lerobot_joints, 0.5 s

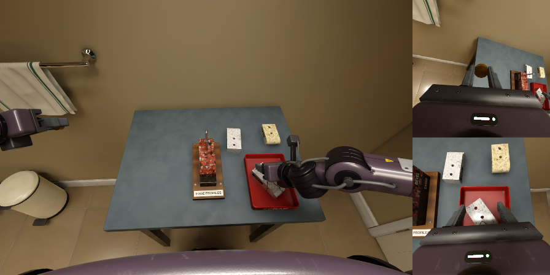R joints 91 77 -124 137 -32 -48 -59, 415 -229 81, 59 4 -80, 6 -100 0, 74. L joints 130 111 -107 134 -70 -4 122, 444 364 285, 68 -17 -71, 3 -96 27, 29. Torso joints 830. Base. Head -2 53. Camera 129 -2 633, 60 -2 -80, -4 -100 0
{"right_j1.pos": 91.1, "right_j2.pos": 76.9, "right_j3.pos": -123.7, "right_j4.pos": 136.6, "right_j5.pos": -32.1, "right_j6.pos": -47.7, "right_j7.pos": -59.2, "right_grip.pos": 67, "left_j1.pos": 129.9, "left_j2.pos": 110.5, "left_j3.pos": -106.9, "left_j4.pos": 133.5, "left_j5.pos": -70.1, "left_j6.pos": -3.6, "left_j7.pos": 122.3, "left_grip.pos": 26, "t1.pos": 830.0, "forward.pos": 0.0, "left.pos": 0.0, "turn_left.pos": 0.0, "pan.pos": -2.0, "tilt.pos": 53.0}

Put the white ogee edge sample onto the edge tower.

{"right_j1.pos": 88.2, "right_j2.pos": 48.8, "right_j3.pos": -111.2, "right_j4.pos": 125.5, "right_j5.pos": -77.1, "right_j6.pos": -45.3, "right_j7.pos": 9.9, "right_grip.pos": 67, "left_j1.pos": 129.6, "left_j2.pos": 111.2, "left_j3.pos": -107.2, "left_j4.pos": 133.8, "left_j5.pos": -69.6, "left_j6.pos": -4.0, "left_j7.pos": 121.8, "left_grip.pos": 0, "t1.pos": 834.2, "forward.pos": 0.0, "left.pos": 0.1, "turn_left.pos": 0.0, "pan.pos": -2.0, "tilt.pos": 53.0}
